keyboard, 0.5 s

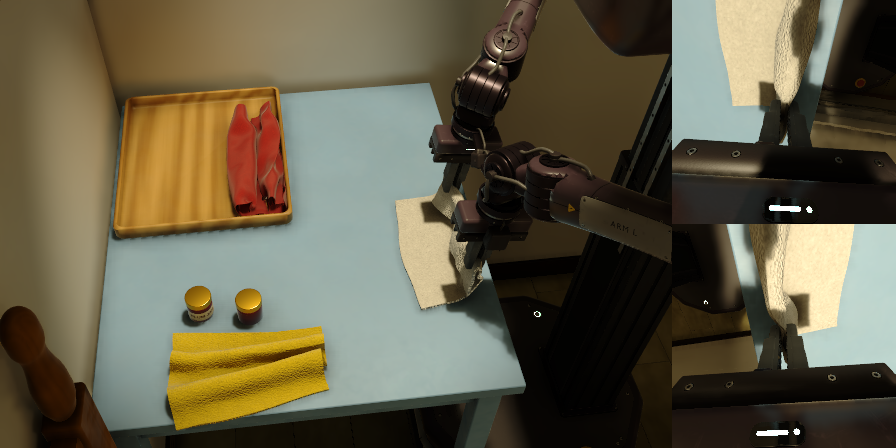R 206 965 938, -13 99 -2, -98 -13 -12, 6. L 226 965 766, -13 99 -2, 98 13 13, 7. Base. Camera 1039, 0 75 66, 100 0 0

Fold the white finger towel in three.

R> a17 s1 i1 l8 L> a17 s4 i1 e1 l9 x1
